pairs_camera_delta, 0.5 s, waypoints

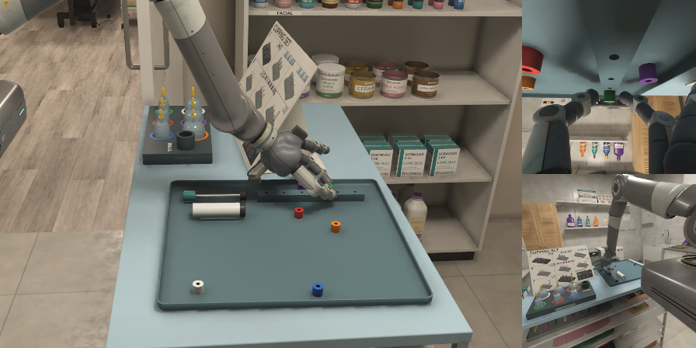R 146 27 1397, 75 56 36, -6 -49 87, 33, tips 0 -29 176, 30 124 157, 0 27 179, -30 122 159. Base. Camera 703, 3 -89 -46

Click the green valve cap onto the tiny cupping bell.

position x=+1 y=-7 z=-4 rotation rx=+0.0 ry=-3.0 rz=+9.8 grip=+5 thumb thumb_x=+0 thumb_y=-3 thumb_z=+0 index index_x=+0 index_y=+0 index_z=+0 middle middle_x=+0 middle_y=+2 middle_z=-1 ring ring_x=+0 ring_y=+3 ring_z=-3 | base forward=+0 left=+0 turn_left=+0.0
